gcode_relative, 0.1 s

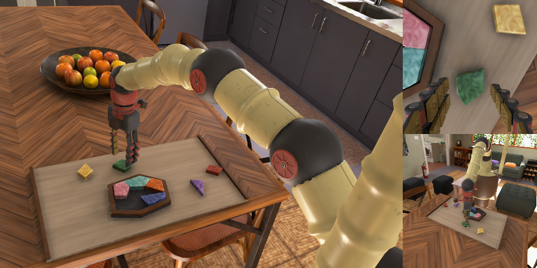R 759 308 71, 0 0 -100, 78 63 0, 61. Camera -160 404 842, 76 -29 -58, -27 -95 13

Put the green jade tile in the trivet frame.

G91 G1 X-0.2 Y-0.6 Z-3.8
